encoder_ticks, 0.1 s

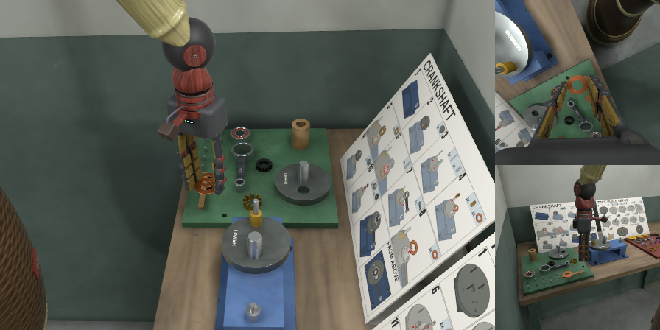R joints -1 14 36 98 0 31 -44, 539 10 103, 0 0 -100, -71 71 0, 43. Torso joints 302. Camera 418 -713 743, 21 74 -64, 95 -31 -4
2037,2204,2460,3167,2048,2406,1549,43,302

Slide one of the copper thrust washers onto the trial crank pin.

2096,2179,2427,3160,2049,2477,1563,34,302
